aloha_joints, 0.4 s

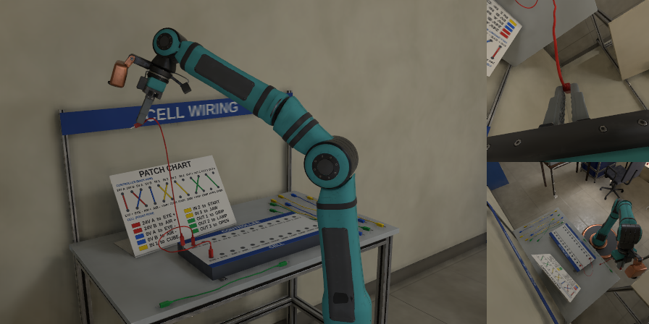R joints -30 1 61 18 98 -34, 542 351 507, 12 42 -90, -93 35 4, 11. Camera -681 878 694, 79 -57 -24, -59 -81 -2
[-0.516, 0.015, 1.069, 0.315, 1.709, -0.585, 0.10]

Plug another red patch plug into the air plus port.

[-0.434, -0.037, 1.045, 0.167, 1.757, -0.120, 0.00]
